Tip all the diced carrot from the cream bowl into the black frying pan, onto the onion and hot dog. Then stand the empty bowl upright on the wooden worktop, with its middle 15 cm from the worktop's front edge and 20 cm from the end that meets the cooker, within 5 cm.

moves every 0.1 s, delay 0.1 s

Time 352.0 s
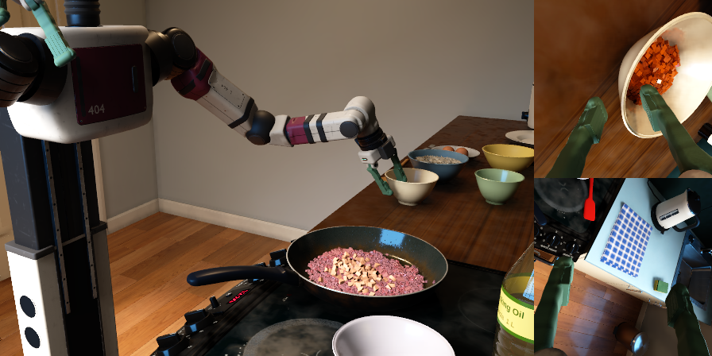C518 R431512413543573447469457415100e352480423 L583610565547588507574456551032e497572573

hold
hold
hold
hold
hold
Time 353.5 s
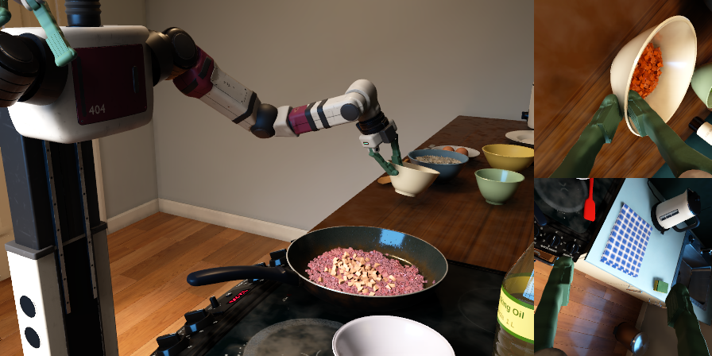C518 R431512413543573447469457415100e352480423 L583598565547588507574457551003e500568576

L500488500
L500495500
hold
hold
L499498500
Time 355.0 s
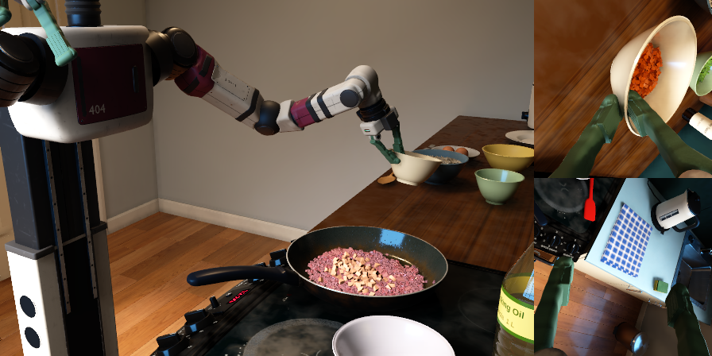C518 R431512413543573447469457415100e352480423 L582590557548588508573456552003e503567571

L496490449500499499500
L495490447499498499500
L493491446498498498500
L492491447498498498500
L491490448497498499500
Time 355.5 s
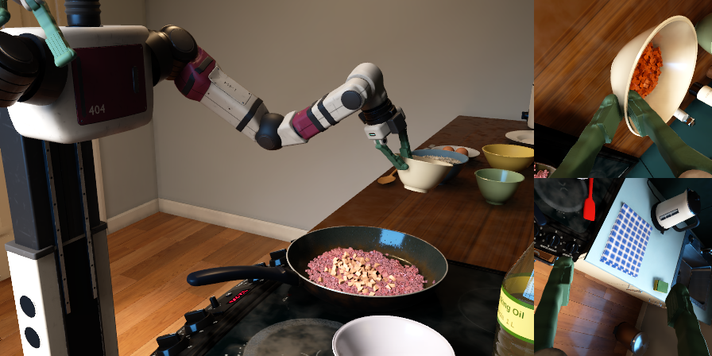C518 R431512413542573447469457415100e352480423 L579586528549587508570456556003e504569544

L490491448496499499500
L489492447496499500500
L487492448496498500500
L484492448495498501500
L482494449493499502500
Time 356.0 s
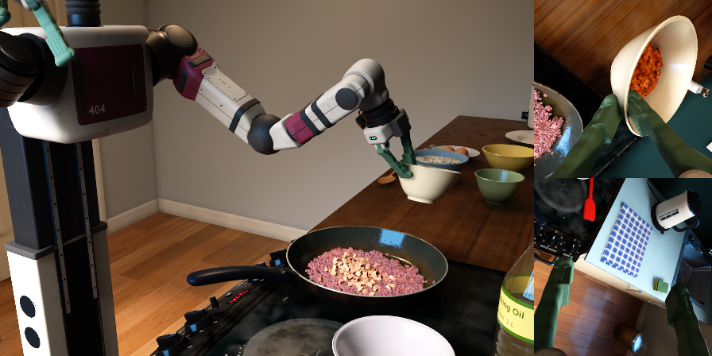C518 R431512412542573447469457415100e352479423 L572582499547588503568461562003e501565522

L479494450493500502500
L477495451493500503500
L475495451492499504500
L473496452490499505500
L471496454489500506500
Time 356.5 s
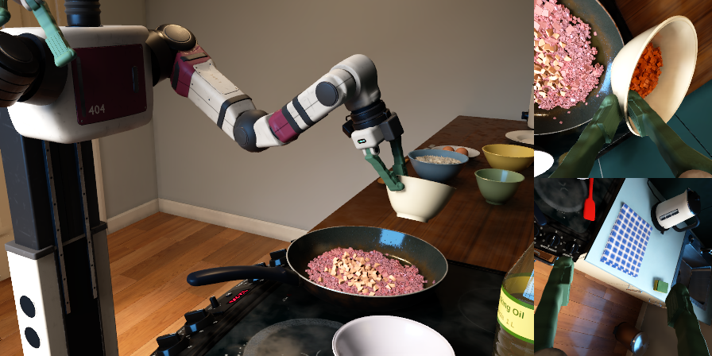C518 R431512413542573447469457415100e352480423 L561580474542591492569474567003e495560510

L470496455489501507500
L467496456487501508500
L466496458485501509500
L467495464484501510500
L470494471484501510500
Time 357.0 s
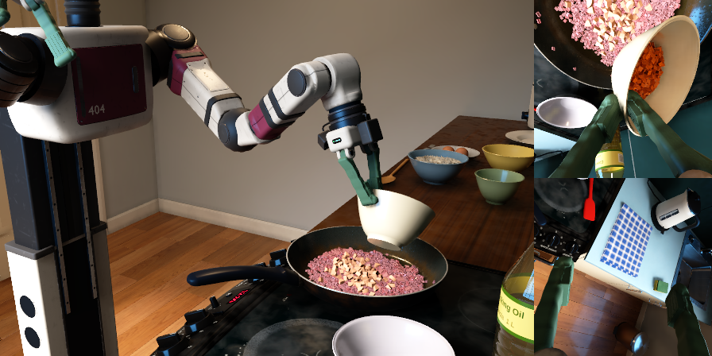C518 R431512412543573447469457415100e352480423 L544578450527591470572502570003e488558501

L474494480484501510500
L478494487484502510500
L482494494484503510500
L486493500484503510500
L489494504485503510500
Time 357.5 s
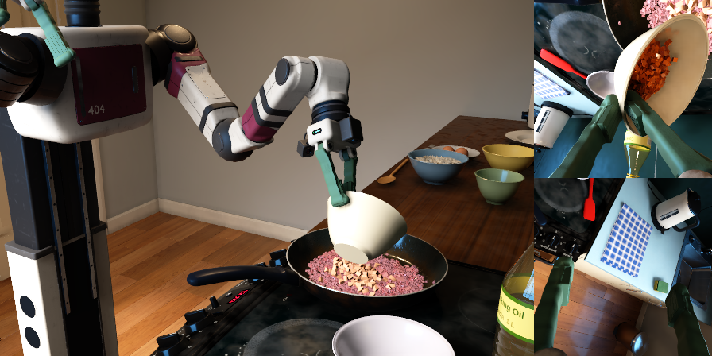C518 R431512412543573447469457415100e352480423 L531575441508582443570536562003e485563503

L492494507485503510500
L495494509485504510500
L497494511485504510500
L499495513485503509500
L500495514485503509500
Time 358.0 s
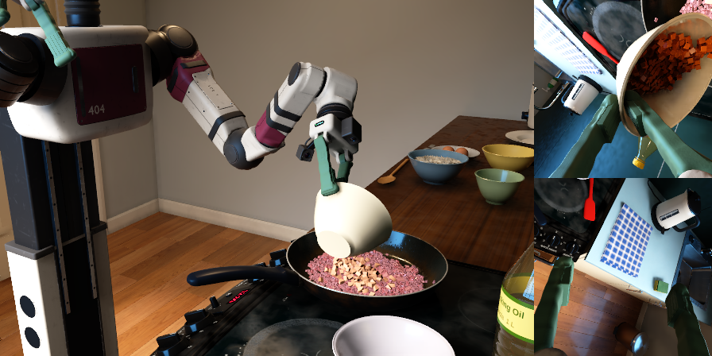C518 R431512412543573447469457415100e352480423 L527572446488560421562567542002e491573519

L502495514485502509500
L504495513485502509500
L506496513485502509500
L507496513485501509500
L508497514485500510500
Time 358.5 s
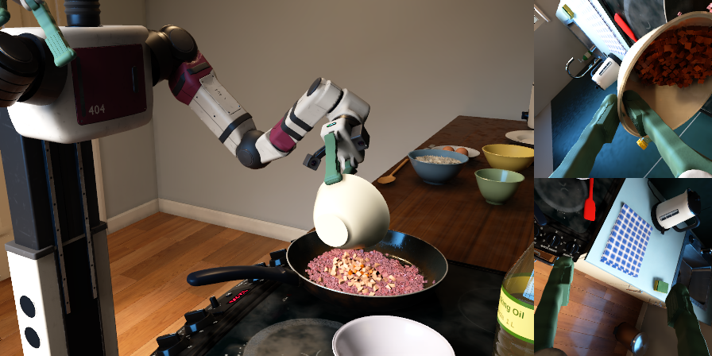C518 R431512412543573447469457415100e352480423 L530570452478536409551584520002e495576533

L508497514485500509500
L509498514485500509500
L510498514484499509500
L511499515484499509500
L511500515485498508500
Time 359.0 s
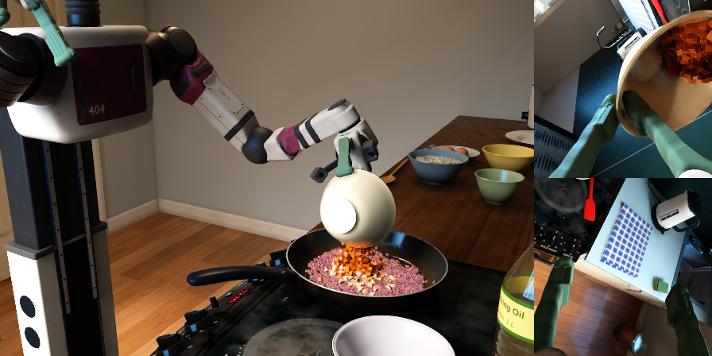C518 R431512413543573447469457415100e352480423 L536570460475500403533594492002e498577548

L511501515485498508500
L510502515485498508500
L508502512488498507500
L506501509492499505500
L503499505496500502500
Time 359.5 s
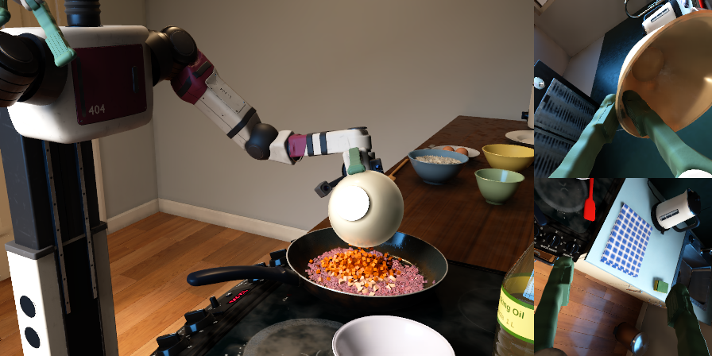C518 R431512413543573447469457415100e352480423 L541571468481475405521593471002e499576552

L500499501
hold
L499499500499500500500
L499499500
hold
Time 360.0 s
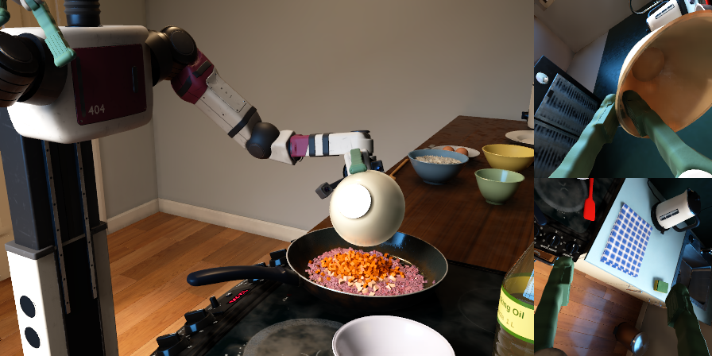C518 R431512412543573447469457415100e352480423 L542571468481474405521593470002e499575551

hold
hold
hold
hold
hold
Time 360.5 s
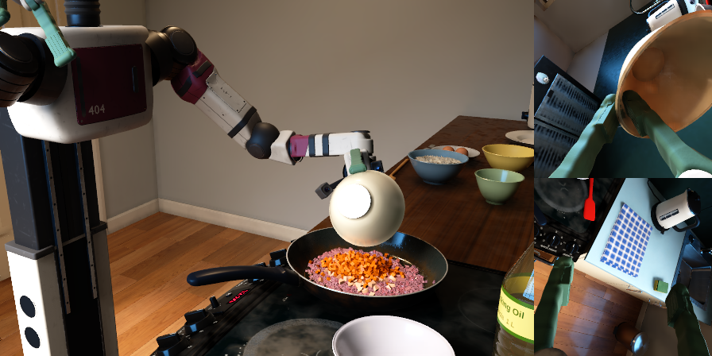C518 R431512413543573447469457415100e352480423 L541571468481474405521593470002e499575551

hold
hold
L500498500503501499500
L501497500506501497500
L502496500510501494500
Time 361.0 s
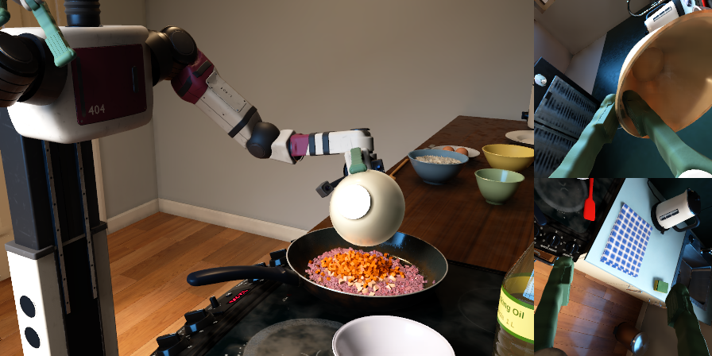C518 R431512412543573447469457415100e352480423 L542571468480478405522594473002e499575552

L503496501514502492500
L504495503516502491500
L504496504515501491500
L504498505515501490500
L504499507516502490500
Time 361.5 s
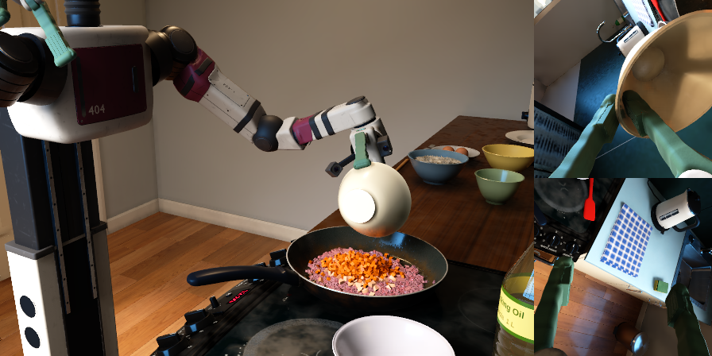C518 R431512413543573447469457415100e352480423 L544569469476508403536593499002e503571553

L506499510516502491500
L507500513515501491500
L507500516515501490500
L508500519515501489500
L509501523515501489500
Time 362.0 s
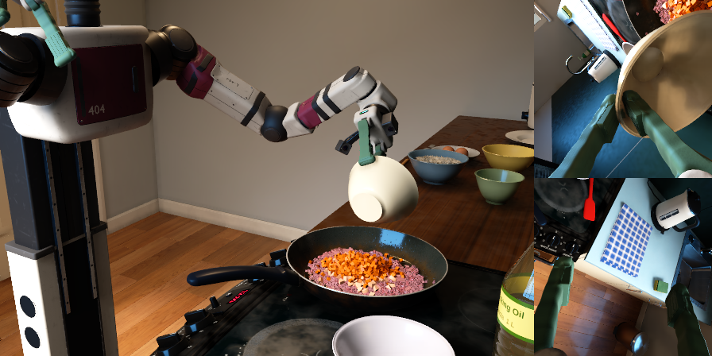C518 R431512412543573447469457415100e352480423 L548569477479544413555579527002e508564554

L511502527515501489500
L513502531515502489500
L514502535515502489500
L514502539515501489500
L515503541514501488500
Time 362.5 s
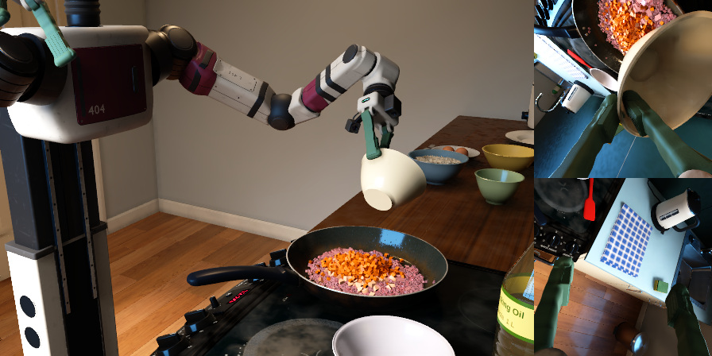C518 R431512412543573447469457415100e352480423 L555571495489571430570555545002e511558560

L515505542514502488500
L515506543514502488500
L514508542514502488500
L513510541515503488500
L512512538515503487500
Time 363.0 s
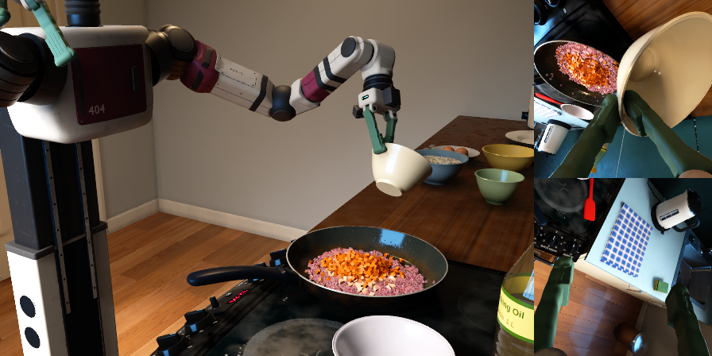C518 R431512413543573447469457415100e352480423 L564575519505587452582524552002e511556568

L511514536514503487500
L508517531514503487500
L506520526514502487500
L504524521514503487500
L503527518514503487500
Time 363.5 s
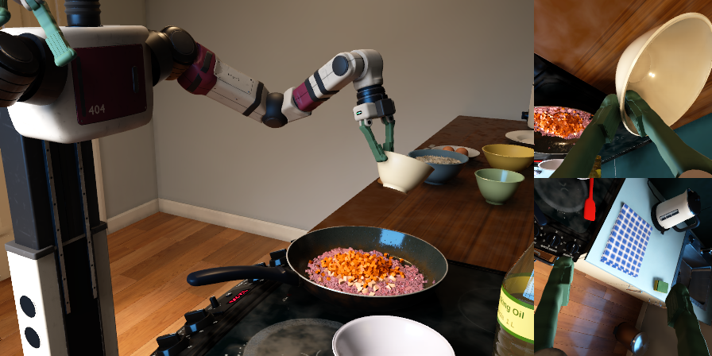C518 R431512413543573447469457415100e352480423 L568584534523593473586493550002e507561572

L502529515513503487500
L501530513513503487500
L500530510513503487500
L500530506512503488500
L499526502508502492500
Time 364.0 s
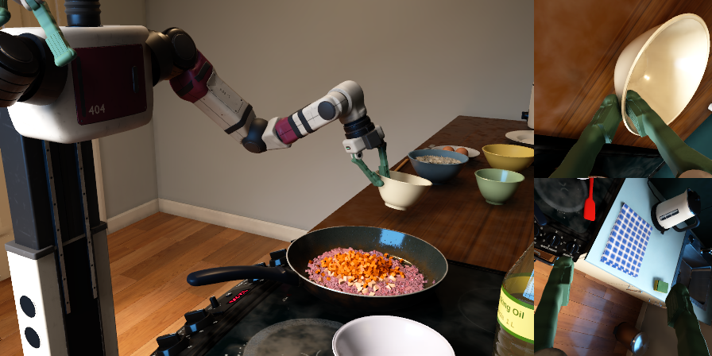C518 R431512413543573447469457415100e352480423 L569603542546589495583459538002e493579567

L498520500
L499512499
L499507500
L500503500
hold
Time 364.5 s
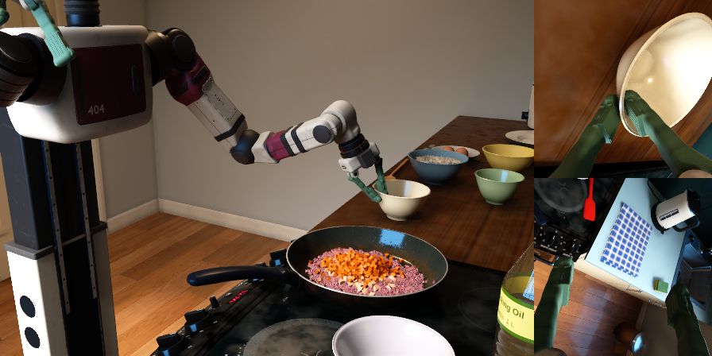C518 R431512413543573447469457415100e352480423 L569609541549587497582456536002e489582565

L501501500501499500500
hold
hold
hold
hold
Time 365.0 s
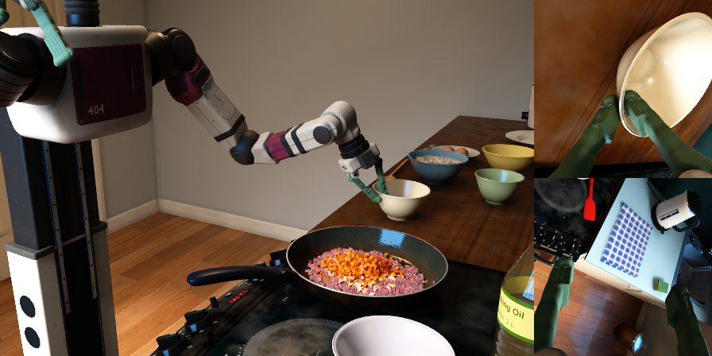C518 R431512412543573447469457415100e352480423 L569609541549587498582455536002e489583564

hold
hold
hold
L500501501500500500528
hold
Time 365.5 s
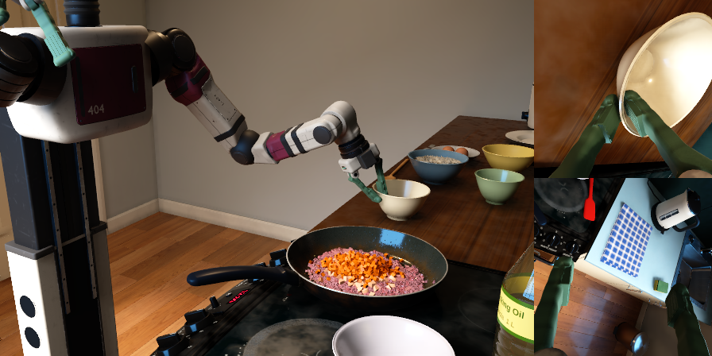C518 R431512413543573447469457415100e352480423 L569609541549587498582455536002e489583564

hold
L501501500
hold
hold
hold
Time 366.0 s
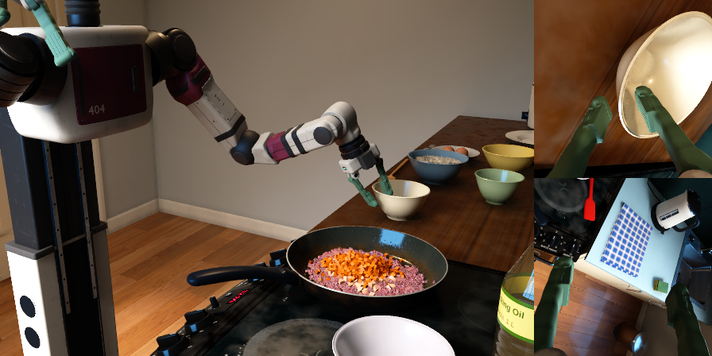C518 R431512413543573447469457415100e352480423 L569609542549587498582455536034e489583564

hold
L499497500
L495490500
L492481501
L491468501
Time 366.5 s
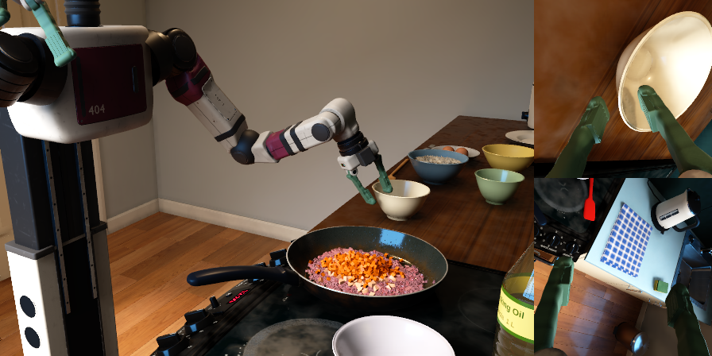C518 R431512413543573447469457415100e352480423 L567605542549587498582455537034e489582566

L493457500
L497454499
L502459499
L505469499
L505481499
